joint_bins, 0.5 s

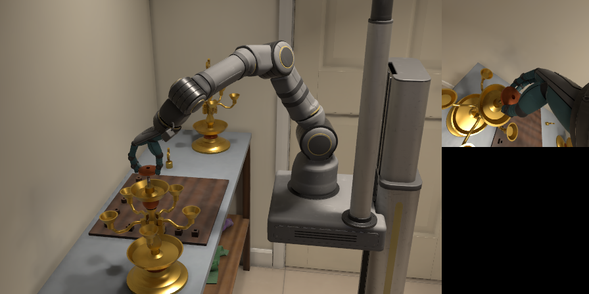R joints -10 24 51 83 -56 73 82, 448 310 323, 1 1 -100, 98 -21 0, 39, tips 12 13 104, 20 64 105, 5 65 105. Torso joints 491. Base. Camera 77 1316 857, 17 -89 -42, -98 -18 -2

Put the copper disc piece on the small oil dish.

129 128 127 134 127 123 132 75 128 128 128 128 128 128 128 128 128 128 128 128 128
